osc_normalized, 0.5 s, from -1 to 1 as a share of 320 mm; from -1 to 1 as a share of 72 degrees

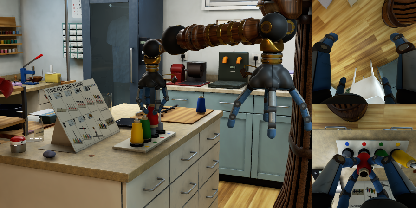R 626 100 1004, -1 0 -100, 84 54 -1, 38, tips 0 -29 178, 28 0 179, -1 29 178, -30 0 178. L 150 747 1097, 0 0 -100, 0 -100 0, 195, tips 0 110 179, 110 0 179, 0 -110 179, -110 0 179. Base. Camera 248 2052 1376, 18 -97 -17, -98 -18 0

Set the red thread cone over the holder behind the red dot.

[0.002, 0.001, -0.070, 0.005, 0.004, 0.000, 0.76, 0.000, 0.000, 0.000, 0.000, 0.000, 0.000, 0.000, 0.000, 0.000, 0.000, 0.000, 0.000, 0.000, 0.000, 0.000, 0.000, 0.000, 0.000, -1.00, 0.000, 0.000, 0.000, 0.000, 0.000, 0.000, 0.000, 0.000, 0.000, 0.000, 0.000, 0.000, 0.000, 0.000, 0.000]
